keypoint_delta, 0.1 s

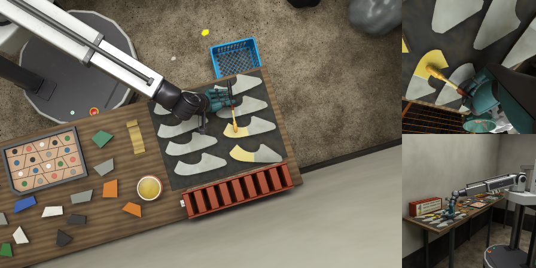R 97 1295 226, 93 32 19, -36 92 17, 6, tips 14 36 122, 21 57 122, 4 56 123, -12 57 120, -27 53 107. Base. Camera 2144, 0 100 9, 100 0 0

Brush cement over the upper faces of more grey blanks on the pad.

R541500485498505502502495500t502516493i500494498m500493497r500497499l499500500 B500500500
